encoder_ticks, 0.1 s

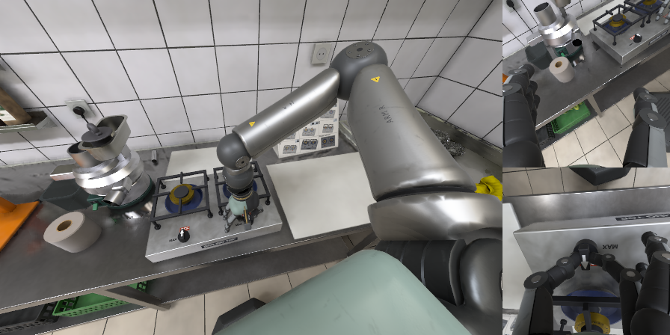R joints 113 26 -119 127 -68 7 107, 395 -137 937, -1 -9 -100, 18 98 -9, 6, tips 0 -14 144, 23 77 145, 0 9 144, -23 78 145. L joints 104 143 -74 129 -64 45 135, 279 477 1160, 73 -46 -51, -65 -70 -30, 126, tips 0 76 145, 23 -74 147, 0 -74 147, -23 -74 147. Torso joints 743. Base. Head -24 45. Camera 126 -31 1472, 65 -28 -71, -40 -92 0
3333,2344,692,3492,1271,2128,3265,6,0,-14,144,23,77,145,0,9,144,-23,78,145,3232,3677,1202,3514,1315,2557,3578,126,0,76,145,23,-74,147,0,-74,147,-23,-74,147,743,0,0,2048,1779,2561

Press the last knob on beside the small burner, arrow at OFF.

3321,2339,686,3487,1274,2116,3264,0,0,17,126,23,78,145,0,-30,116,-23,78,145,3232,3677,1201,3512,1315,2557,3577,126,0,76,145,23,-74,147,0,-74,147,-23,-74,147,743,0,0,2048,1779,2561
